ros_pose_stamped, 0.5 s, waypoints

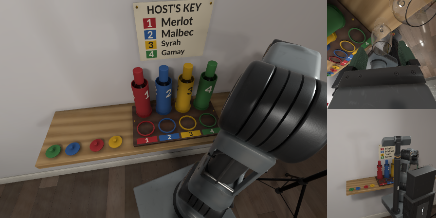R 254 -300 173, 0 0 -100, -67 -74 0, 77. Base. Camera 12 139 592, 59 -23 -77, -36 -93 0
pose: {position: {x: 0.2536, y: -0.2997, z: 0.1727}, orientation: {x: -0.934, y: 0.357, z: 0.000, w: 0.001}}
gripper: {position: 0.0773}
base: {forward: 0.0000, left: 0.0000, turn_left: 0.000}

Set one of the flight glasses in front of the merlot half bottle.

pose: {position: {x: 0.2536, y: -0.3003, z: 0.1166}, orientation: {x: -0.934, y: 0.357, z: 0.000, w: 0.001}}
